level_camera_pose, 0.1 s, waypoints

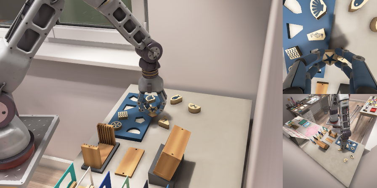R 1 722 1042, 1 100 0, 99 -1 -14, 24, tips 19 -19 146, 18 20 146, -18 20 146, -18 -19 146. Base. Camera 785, -3 53 85, 100 6 0
R500680510501600500599499486024t500500500i500500500m500500500r500500500 B500500500

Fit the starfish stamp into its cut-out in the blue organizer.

R488683510501600500599499511010t500504499i500495499m500497499r500503499
